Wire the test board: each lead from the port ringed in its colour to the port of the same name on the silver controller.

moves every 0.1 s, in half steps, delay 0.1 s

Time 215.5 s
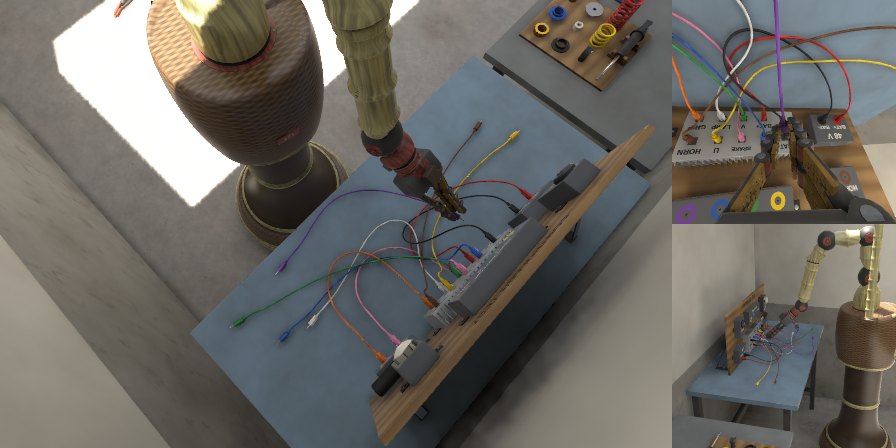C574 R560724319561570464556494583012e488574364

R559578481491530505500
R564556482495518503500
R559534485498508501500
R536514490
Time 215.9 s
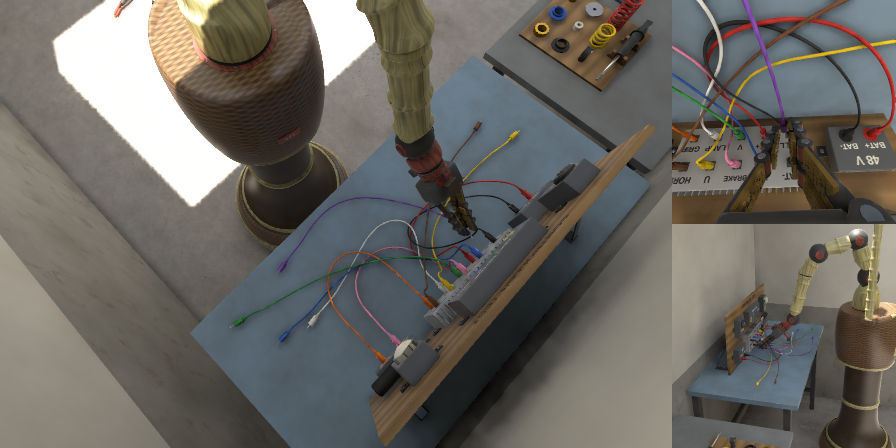C574 R573740314552570451570499572012e504593366

hold
hold
hold
hold
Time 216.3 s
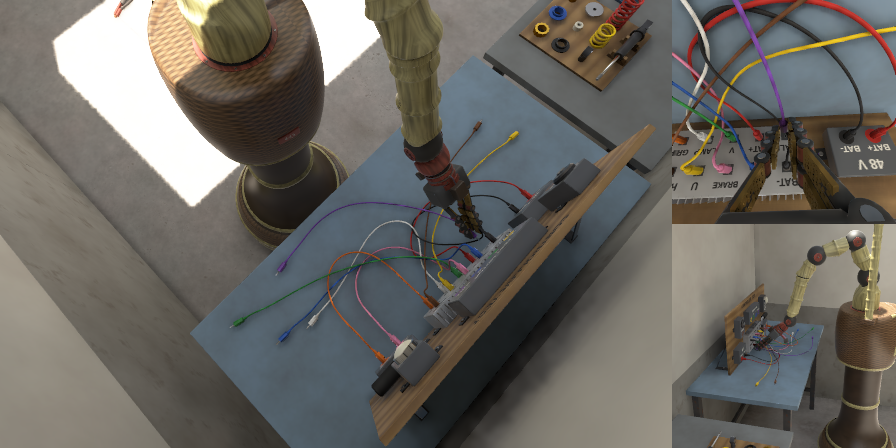C574 R575740314552570451570499572012e505594366

R511494491
R518492484502500499500
R521492480
R514496485
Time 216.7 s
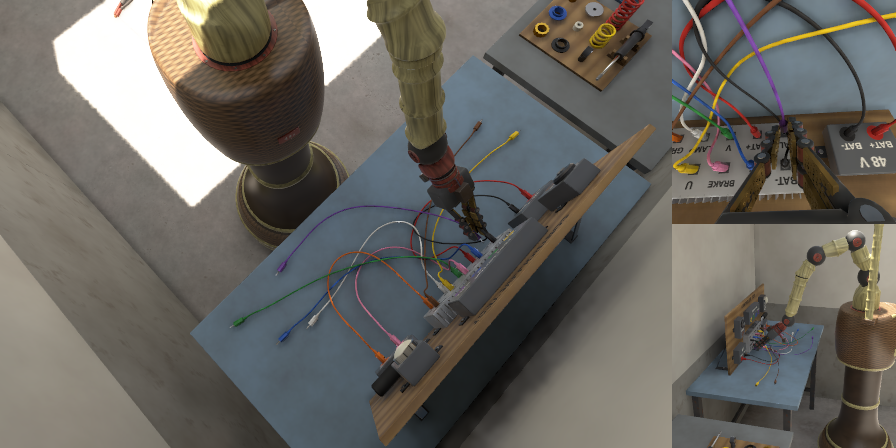C574 R578740312552570451570498572012e506594365

R511496487
R510494489
R508494493
hold
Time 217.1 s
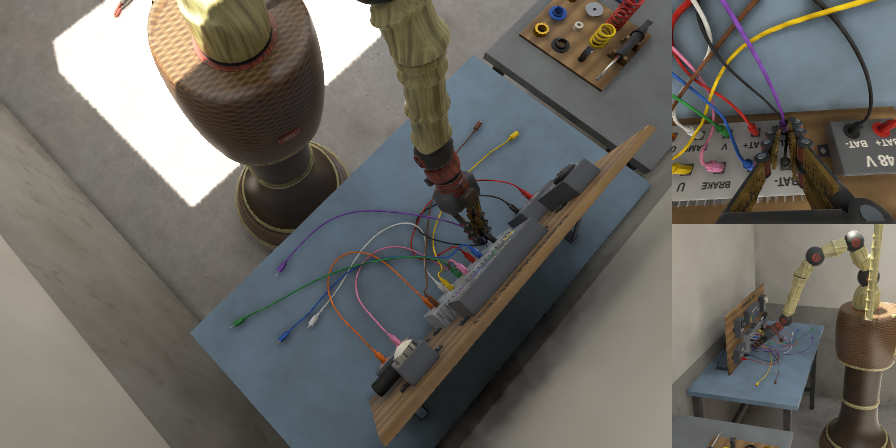C574 R580740310551571452570498572012e506594364

R502494496
hold
hold
R501494497487502487500
R501496497477502474500
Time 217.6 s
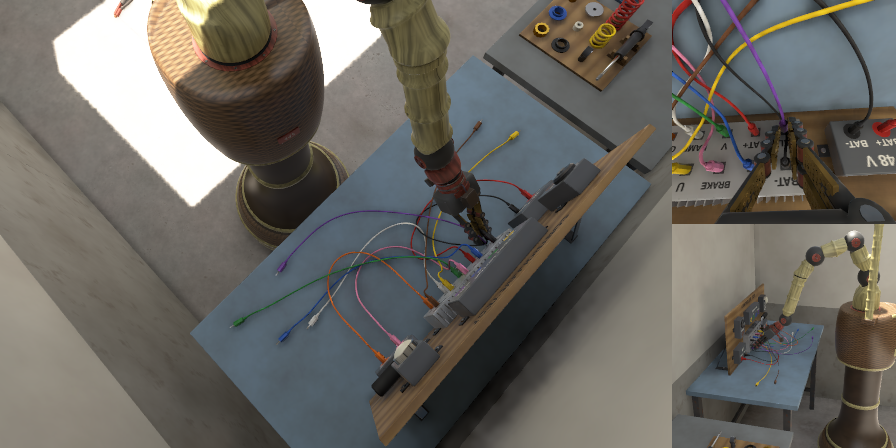C574 R580740309552571452570498572012e506595364

R502496499471502468500
R502492496473502472500
R508486490481500481500
R513482487
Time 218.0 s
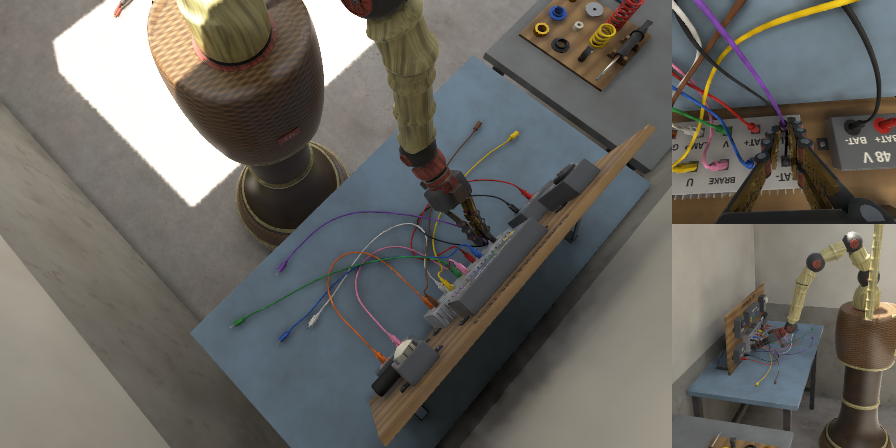C574 R580740310562551440570497571012e507606366

R516484483
R517488482
R517490482
R518492484
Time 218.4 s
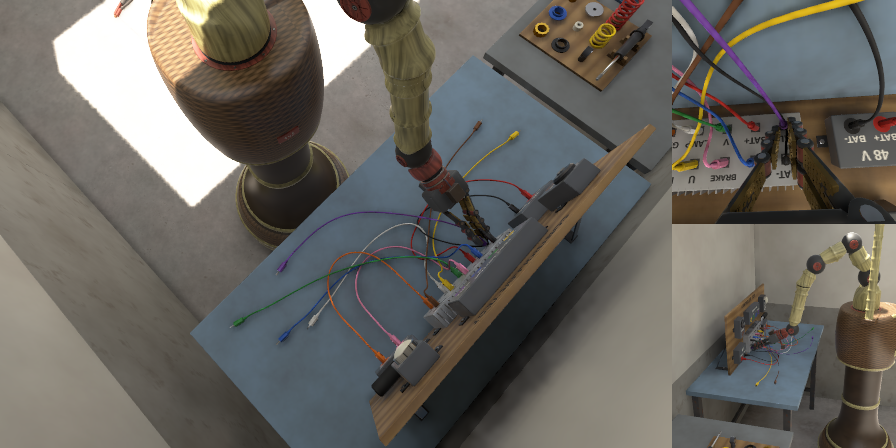C574 R580740310563550440570498572011e507606366

R513494487
R509496492
R504496495
R500496500
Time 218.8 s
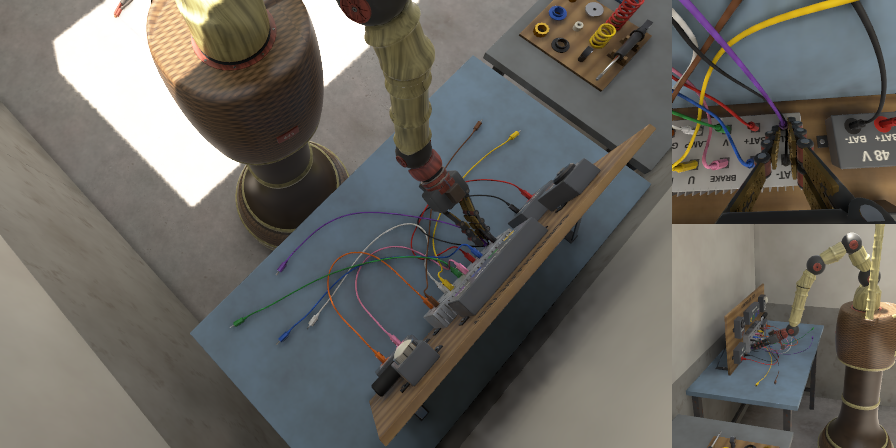C574 R580741309563548440570498572011e507607366

R500496500
hold
hold
R497498502
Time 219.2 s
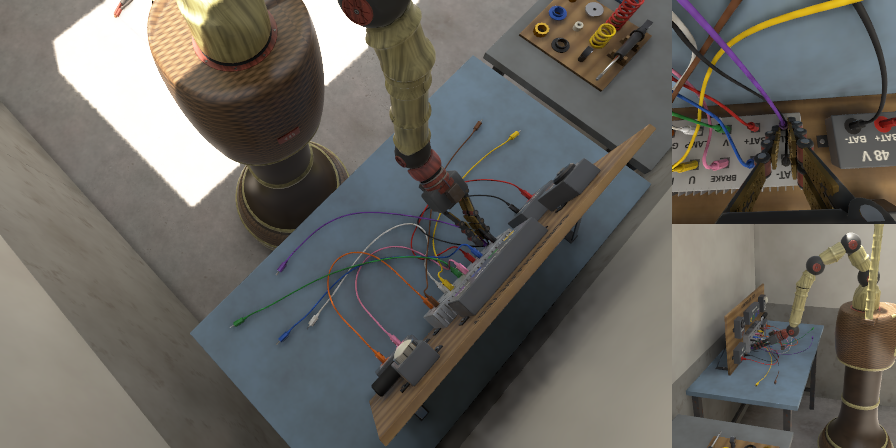C574 R580741309564548440570497572011e507607366

R494498506
R491500508
R487500513
R481500519
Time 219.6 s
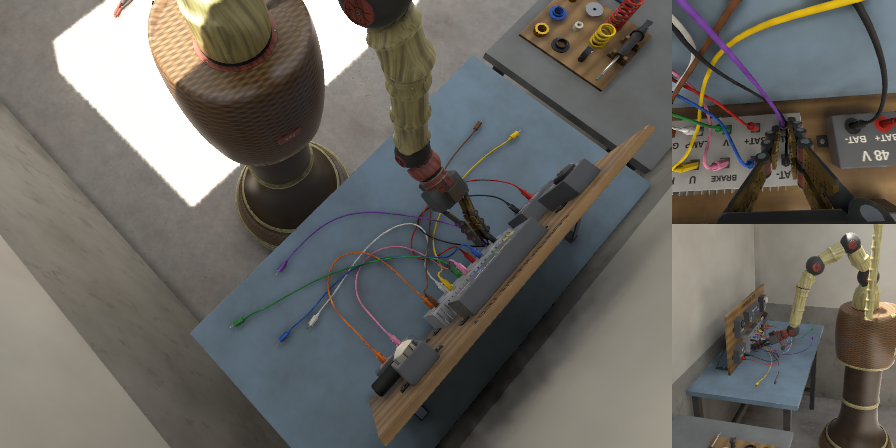C574 R580741309564547439570497571011e507608366

R473498525e492500510
R461498536
R455496541
R446496549
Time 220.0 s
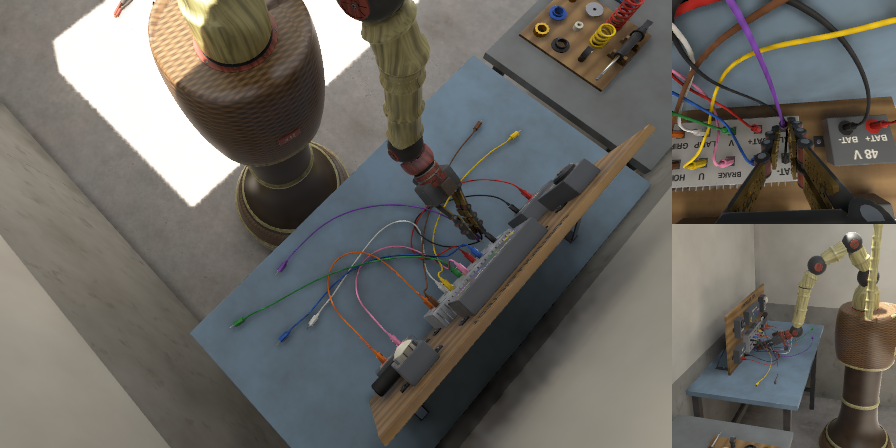C574 R574740316564547440570497572011e505606369

R438498556
R438500556
R448496546
R469496526
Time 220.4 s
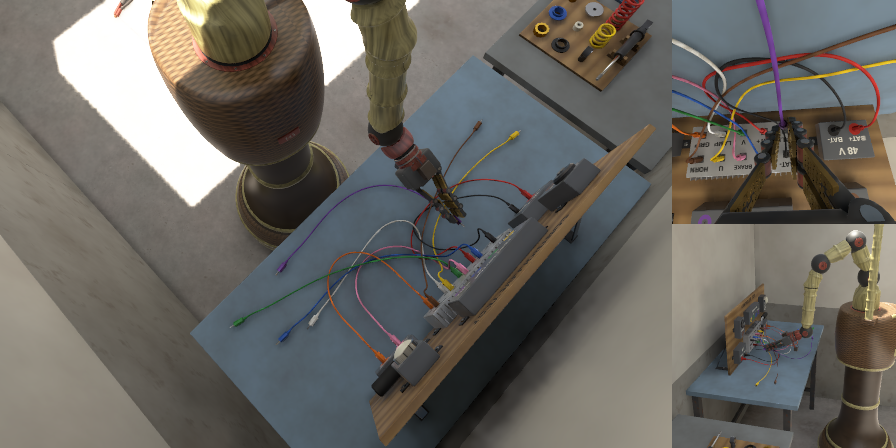C574 R563740326564548440570497572011e503604374

R486498511
R498498501
hold
hold
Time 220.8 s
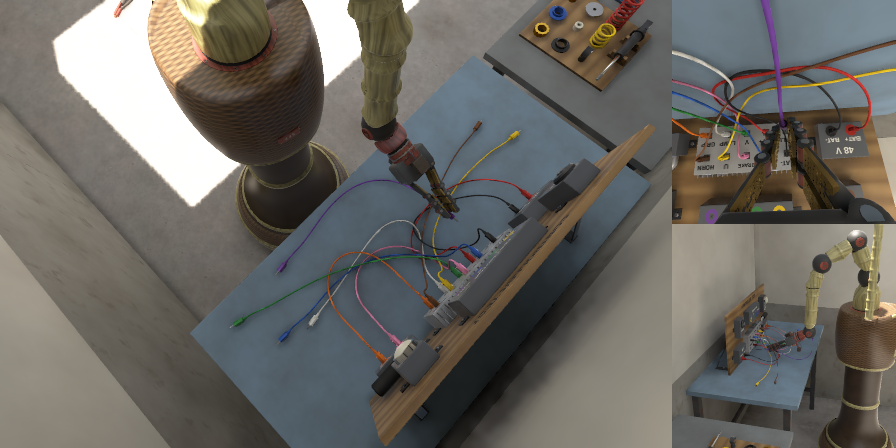C574 R562741327564548440570497572011e503604375

hold
hold
R494496501
hold
hold
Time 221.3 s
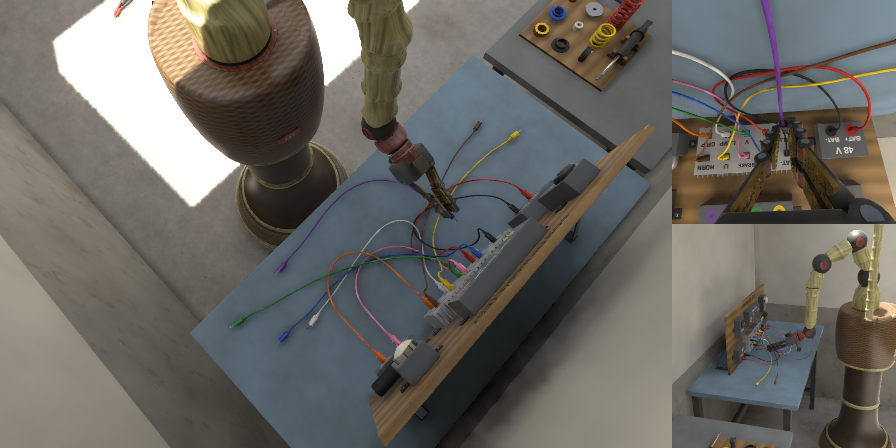C574 R561741327564548440570497572011e502604375

hold
R514496501503502498500
R533496501505504497500
R552496497e537502499
R556498492e539504495
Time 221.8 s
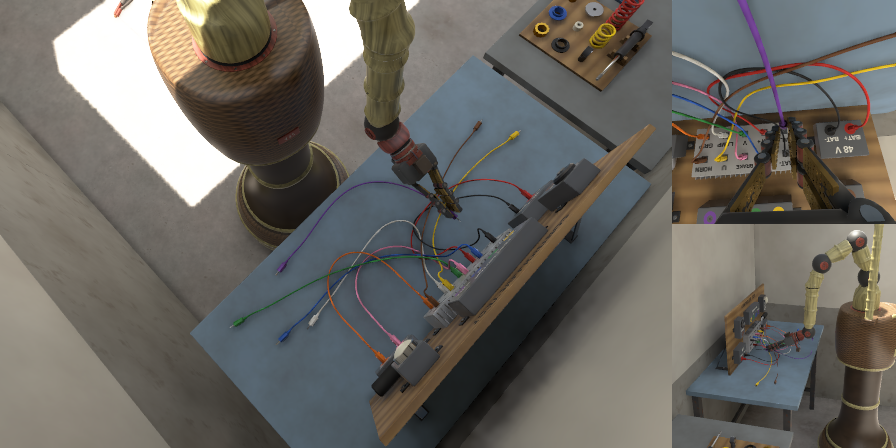C574 R566740327564548439571495570011e506604376

R559496481
R552498471
R543492462
R528494462
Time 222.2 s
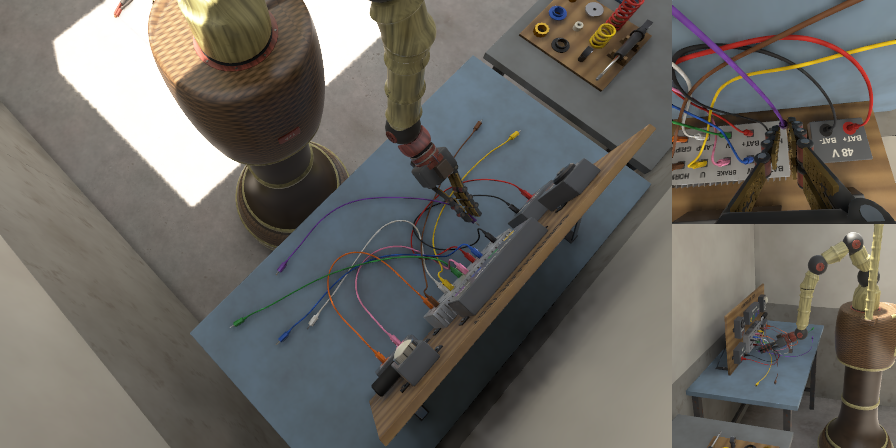C574 R578741323563548439571495570011e510605373

R510494466
R491496473
R479496477
R476496480
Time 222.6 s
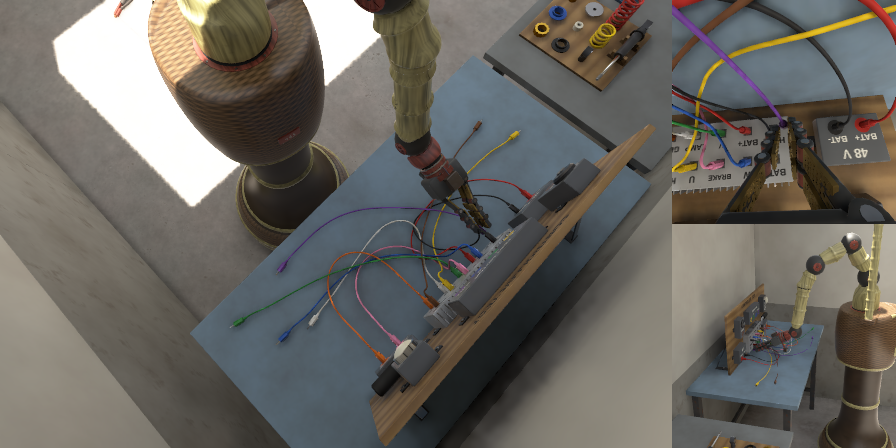C574 R579741316563548440571495570011e509606369

R481496484
R488496491
hold
hold
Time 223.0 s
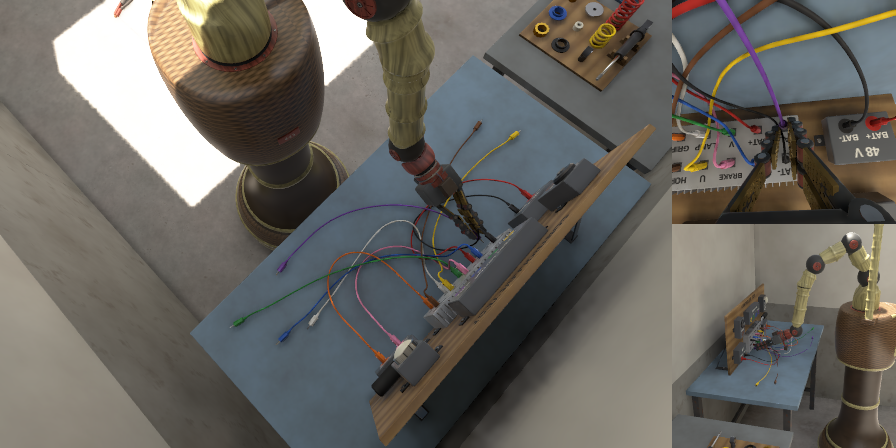C574 R576741313564548440571495570011e508605367

hold
R501496497503502498500
R505496492504502495500
R509496488
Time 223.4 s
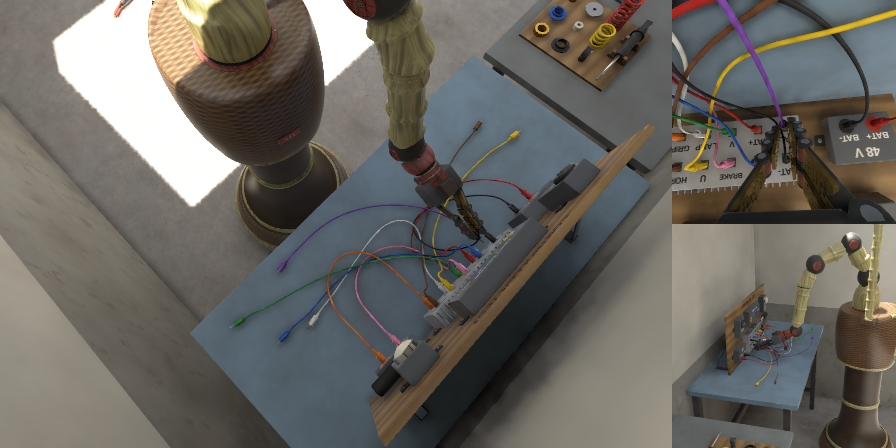C574 R577741313563548440571494570011e508605367

R509496488
R511494487
R510494489
R508494493
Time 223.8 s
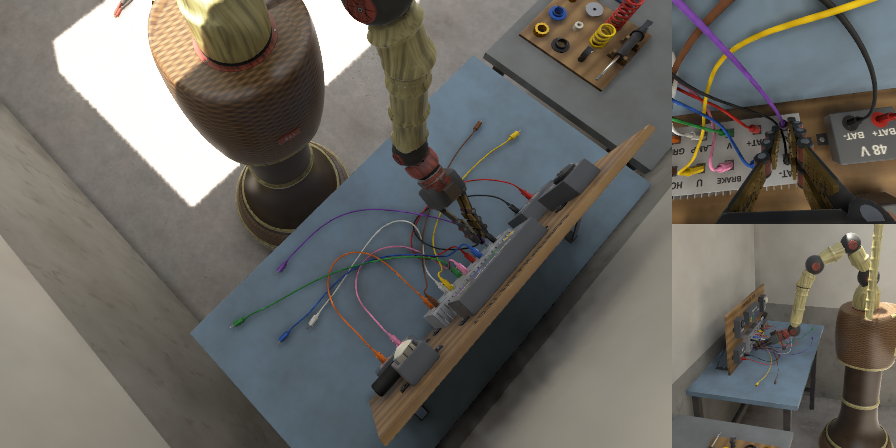C574 R579741310564548440571492570011e508606366

hold
hold
hold
hold
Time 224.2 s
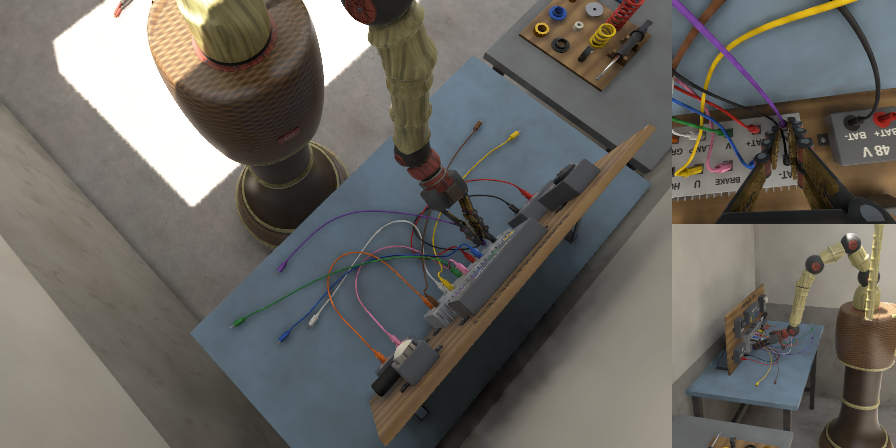C574 R580741310563549440572492569011e508606365

R502492496
R504492495
R508490493
R510488489
R515484486
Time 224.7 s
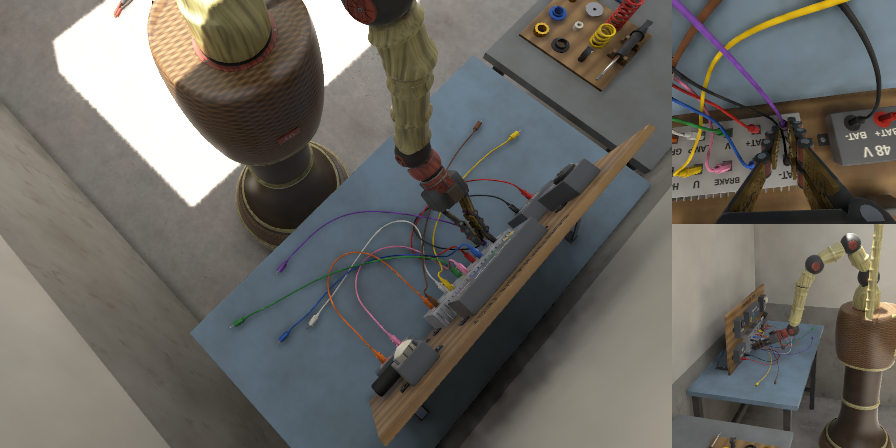C574 R580741310563549440572492569011e508606365

R517482482
R519484481
R521488480
R521490480
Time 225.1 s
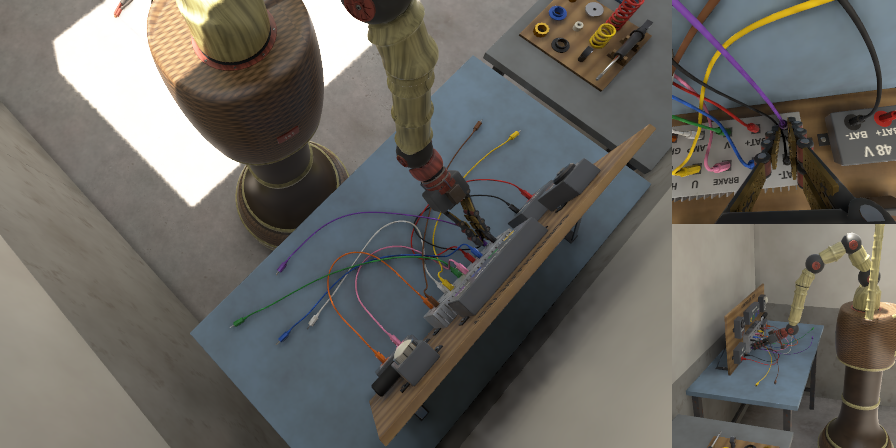C574 R580740309563550441572493570011e508605365

R521492480
R517492485
R508494493
R502494499
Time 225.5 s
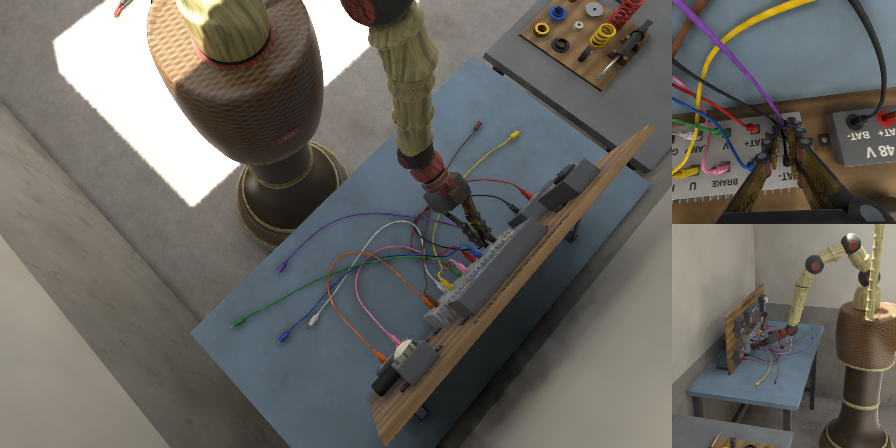C574 R581741309563549440572492569011e508606365

R497494502
R497494502
hold
hold
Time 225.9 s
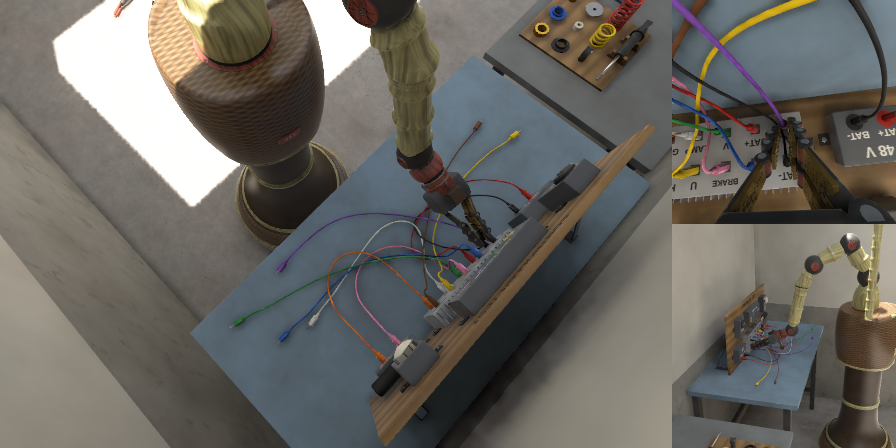C574 R581741309564548440572492569011e508606365

hold
R497494502499500498513
hold
hold
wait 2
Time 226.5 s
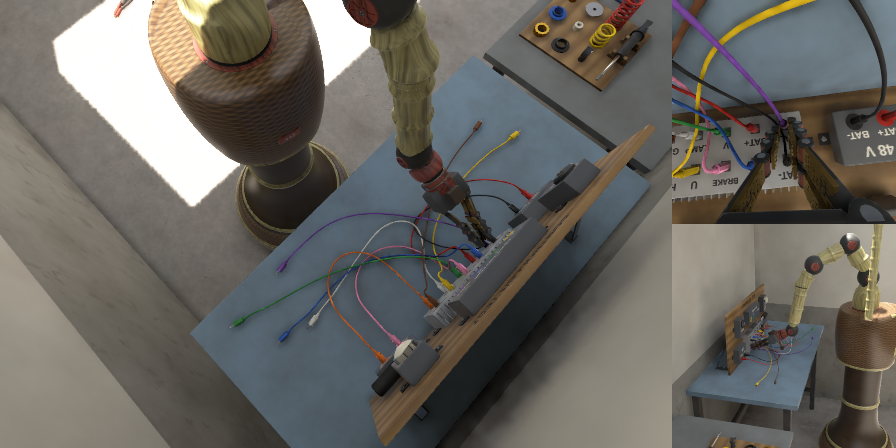C574 R581740309564548440572492569015e508606365

hold
R495498503
R477494521
R457488540
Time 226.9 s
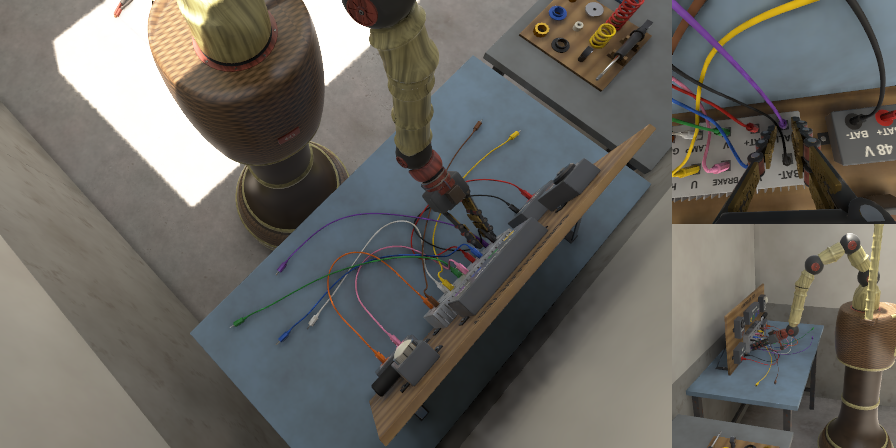C574 R581740309564548440571492569025e508607365

R444474558502492499500
R445460564501484497500
R456450559502474496500
R470446551505464497500
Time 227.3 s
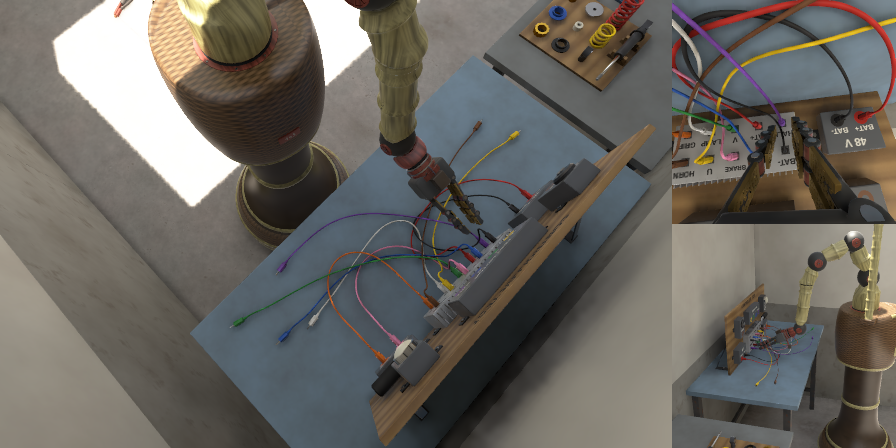C574 R571736319567548443568491573025e504600368

R485442544508460498500
R489442544506458499500
R496450551506458499500
R503458559507456500500
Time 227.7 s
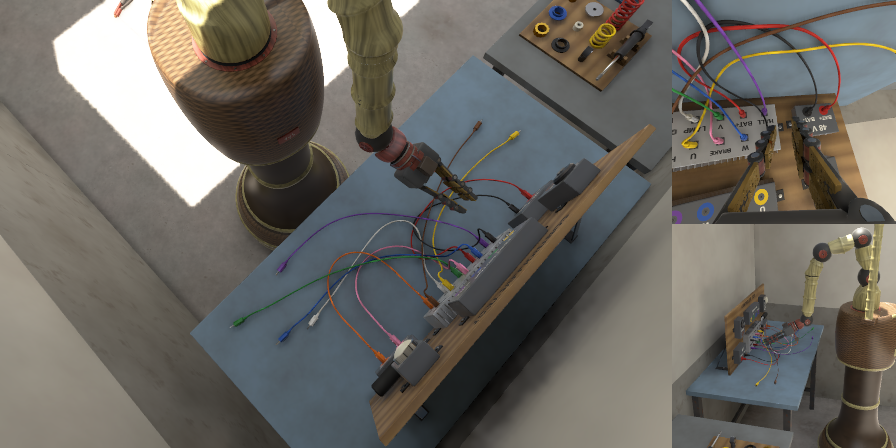C574 R567724330581549467545487589025e493586364

R510472566507456500500
R514482566508458502500
R517496567508458502500
R521502565507458503500
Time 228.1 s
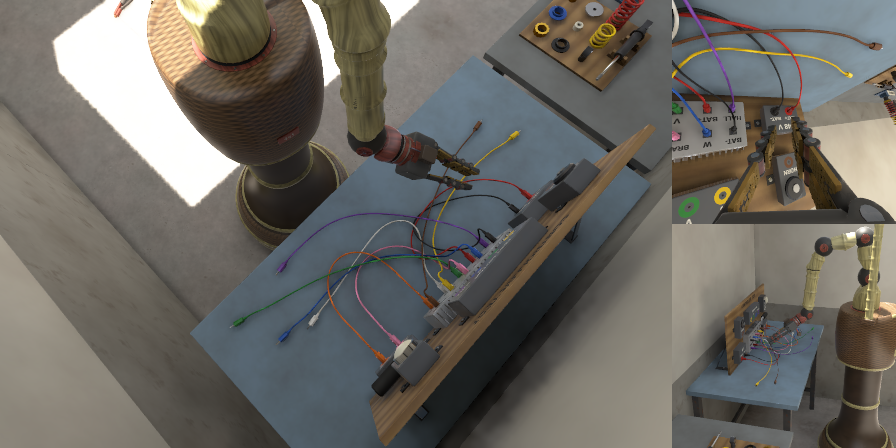C574 R569720343586551493518483597025e491582361

R522510566508456505500
R525512564506456506500
R524514563506458506500
R524516563507458508500
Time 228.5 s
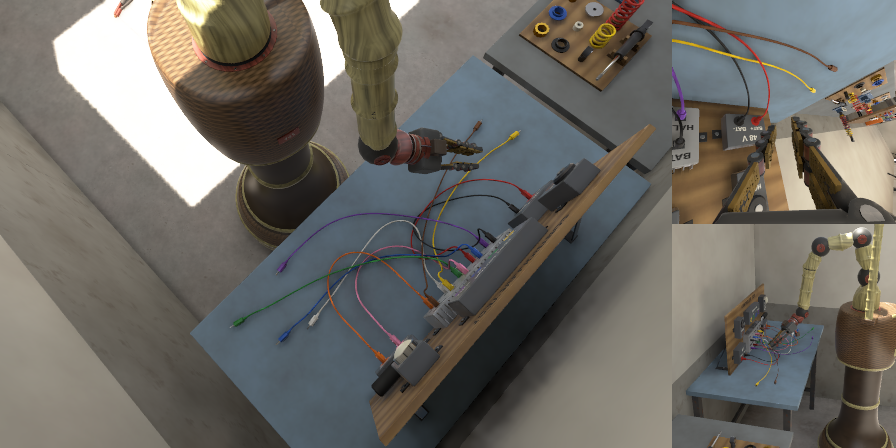C574 R574723356582554519491479597025e496584358

R524516563505458509500
R526514562503458510500
R525514564502458508500
R524516563502458508500
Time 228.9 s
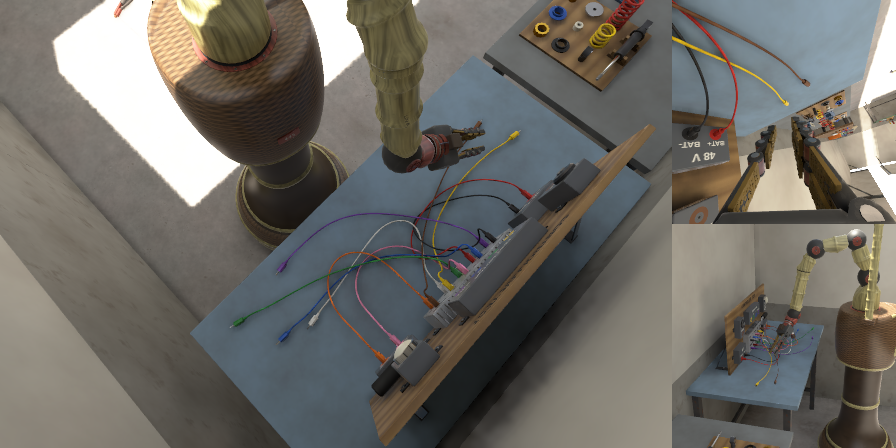C574 R579727368570558543466474590024e504587357

R524520563503460510500
R525522560502460511500
R525526557499460510500
R523532554499460510500
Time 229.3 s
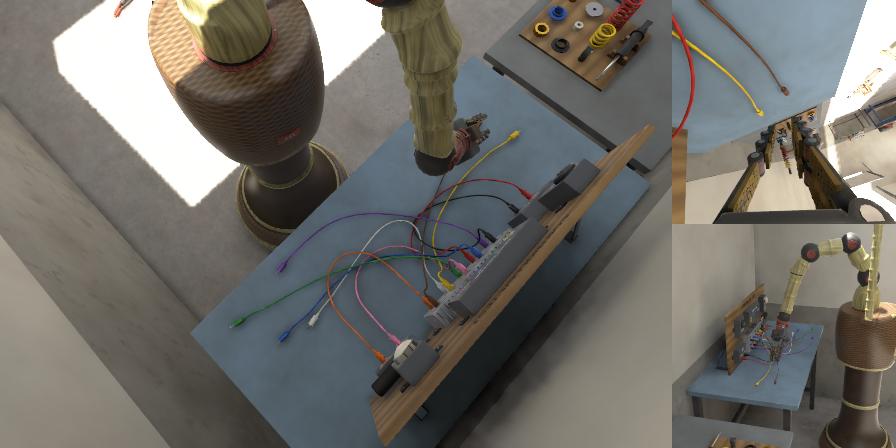C574 R585732381551561561444470577025e515593359

R522540548499460510500
R521546539497462511500
R518552529497468507500
R515550521498476504500
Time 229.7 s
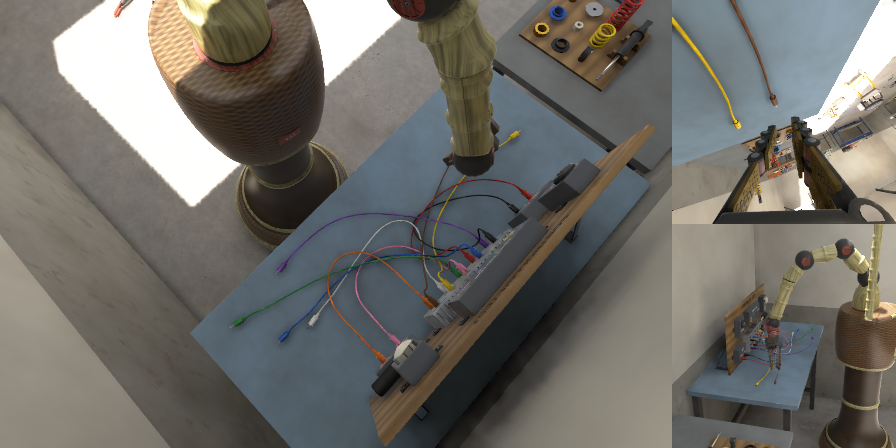C574 R590741389528565570427466560025e525604362

R505532511499488503500
R500508504498496501500
hold
R497494502
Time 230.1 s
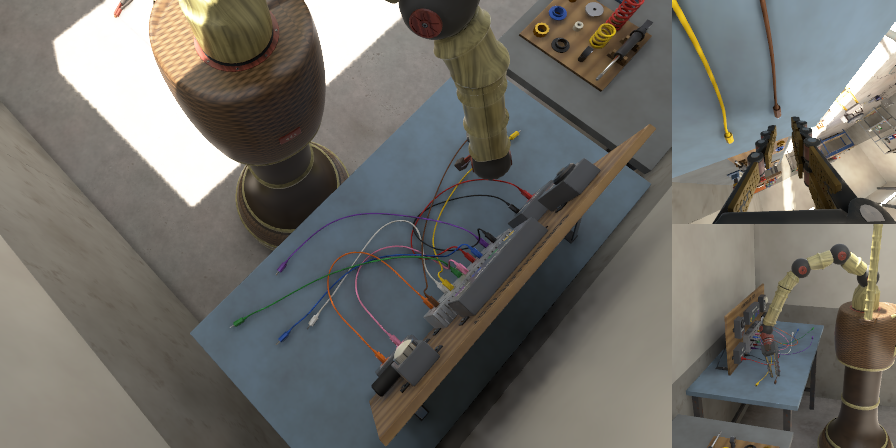C574 R591747391521566572423465554025e528609363

hold
hold
hold
R500496500
